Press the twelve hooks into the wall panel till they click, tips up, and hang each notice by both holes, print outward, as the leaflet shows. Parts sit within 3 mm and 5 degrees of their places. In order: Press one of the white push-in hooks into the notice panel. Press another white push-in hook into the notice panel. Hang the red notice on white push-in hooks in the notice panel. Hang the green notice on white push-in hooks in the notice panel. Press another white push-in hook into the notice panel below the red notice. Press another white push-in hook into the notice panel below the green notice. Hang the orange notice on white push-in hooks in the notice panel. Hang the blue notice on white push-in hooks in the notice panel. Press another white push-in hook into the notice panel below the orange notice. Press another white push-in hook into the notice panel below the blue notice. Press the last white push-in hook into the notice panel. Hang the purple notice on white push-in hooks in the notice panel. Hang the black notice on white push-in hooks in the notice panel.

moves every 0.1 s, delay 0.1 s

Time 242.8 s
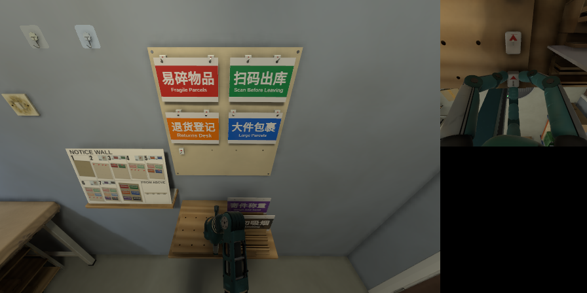C533 R498679329500600500587500450022t500480652i516509652m483510652e515650261 E586533

R500487501m526485483
R500477501
R498470499501500500500t500523487i473484481m527484481
R493471497506499500500t500522488i475485483m525485483
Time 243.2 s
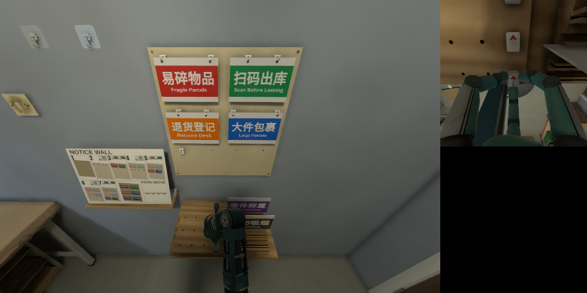C533 R498673329500600500587500450021t500481652i516509651m484509651e515649263 E586533

R488476495511499500500i475485483m525485483
R488479497514499501500t500523487i474484481m527484481
R491479502514499501500t500522488i475485483m525485483
R495480506514499501500i475485483
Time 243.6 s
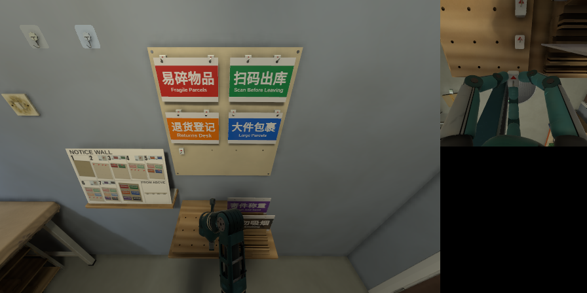C533 R495663328500599512587506451021t500481652i516509651m484509651e514650262 E586533

R498481509514499501500i475484483
R499481511514499501500i475484483m525485484
R499481512515499501500i476484483m525485484
R500481513515500501500i476484482m525485483
